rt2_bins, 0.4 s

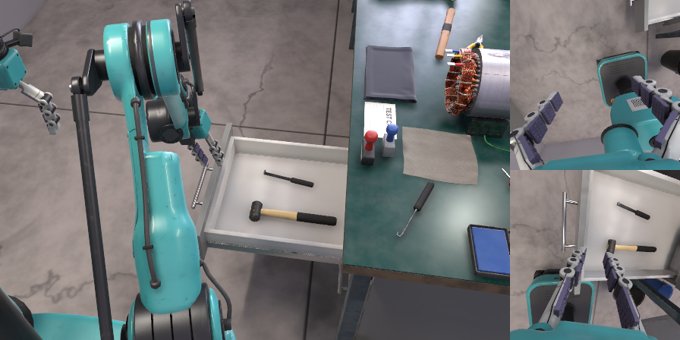R 602 -64 196, 15 -24 -96, -10 -97 22, 33. L 378 218 471, 0 0 -100, 0 -100 0, 116. Camera -210 -332 1086, 66 13 -74, 16 -99 -2

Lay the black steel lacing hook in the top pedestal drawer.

0 112 67 170 141 134 109 172 128 128 128 128 128 128 0
